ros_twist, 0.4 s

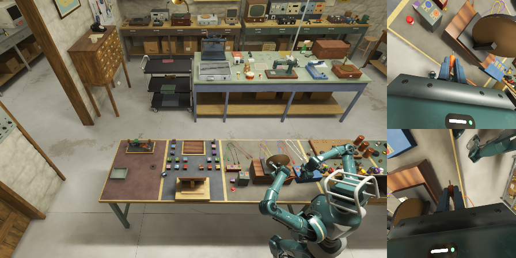R 326 -75 1106, 4 12 -99, -85 53 3, 12. L 444 116 1141, 39 -19 -90, -6 -98 18, 11. Base. Camera -18 1046 2500, 62 -34 -71, -49 -87 -2

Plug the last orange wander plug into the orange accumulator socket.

right_twist: {linear: {x: 0.000, y: 0.006, z: 0.038}, angular: {x: 0.11, y: -0.05, z: 0.00}}
right_gripper: {position: 0.000}
left_twist: {linear: {x: -0.005, y: -0.008, z: 0.028}, angular: {x: -0.03, y: 0.00, z: 0.14}}
left_gripper: {position: 0.000}
cmd_vel: {linear: {x: 0.000, y: 0.000}, angular: {z: 0.000}}
